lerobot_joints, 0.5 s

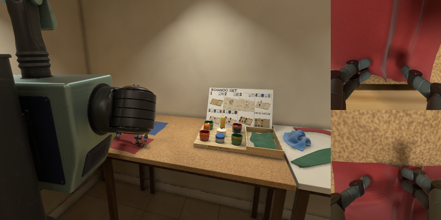R joints 67 -19 21 -5 -92 -154, 647 -27 20, -7 2 -100, -99 14 7, 52, tips 0 -35 146, 12 33 146, -12 34 147. L joints 60 -7 37 -4 -100 -1, 668 170 22, -5 1 -100, -99 12 5, 51, tips 0 35 146, 12 -33 147, -12 -34 147. Torso joints 636. Base. Camera -329 -415 510, 93 23 -28, 24 -97 -2
{"right_j1.pos": 66.9, "right_j2.pos": -19.2, "right_j3.pos": 20.5, "right_j4.pos": -5.5, "right_j5.pos": -91.6, "right_j6.pos": -154.1, "right_grip.pos": 41, "right_thumb_x.pos": 0.0, "right_thumb_y.pos": -35.0, "right_thumb_z.pos": 145.7, "right_index_x.pos": 11.5, "right_index_y.pos": 33.3, "right_index_z.pos": 146.3, "right_middle_x.pos": -11.5, "right_middle_y.pos": 34.2, "right_middle_z.pos": 146.7, "left_j1.pos": 59.5, "left_j2.pos": -6.8, "left_j3.pos": 37.4, "left_j4.pos": -3.7, "left_j5.pos": -99.6, "left_j6.pos": -1.4, "left_grip.pos": 40, "left_thumb_x.pos": 0.0, "left_thumb_y.pos": 34.7, "left_thumb_z.pos": 145.6, "left_index_x.pos": 11.5, "left_index_y.pos": -33.4, "left_index_z.pos": 146.5, "left_middle_x.pos": -11.5, "left_middle_y.pos": -33.6, "left_middle_z.pos": 146.7, "t1.pos": 635.9, "forward.pos": 0.0, "left.pos": 0.0, "turn_left.pos": 0.0}

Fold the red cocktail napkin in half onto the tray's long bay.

{"right_j1.pos": 71.7, "right_j2.pos": -18.8, "right_j3.pos": 11.0, "right_j4.pos": -3.4, "right_j5.pos": -87.4, "right_j6.pos": -153.7, "right_grip.pos": 41, "right_thumb_x.pos": 0.0, "right_thumb_y.pos": -35.2, "right_thumb_z.pos": 145.6, "right_index_x.pos": 11.5, "right_index_y.pos": 33.6, "right_index_z.pos": 146.3, "right_middle_x.pos": -11.5, "right_middle_y.pos": 34.7, "right_middle_z.pos": 146.8, "left_j1.pos": 59.6, "left_j2.pos": -6.8, "left_j3.pos": 37.2, "left_j4.pos": -3.7, "left_j5.pos": -99.5, "left_j6.pos": -1.4, "left_grip.pos": 41, "left_thumb_x.pos": 0.0, "left_thumb_y.pos": 34.6, "left_thumb_z.pos": 145.8, "left_index_x.pos": 11.5, "left_index_y.pos": -33.4, "left_index_z.pos": 146.2, "left_middle_x.pos": -11.5, "left_middle_y.pos": -33.7, "left_middle_z.pos": 146.6, "t1.pos": 635.5, "forward.pos": 0.1, "left.pos": 0.0, "turn_left.pos": 0.0}
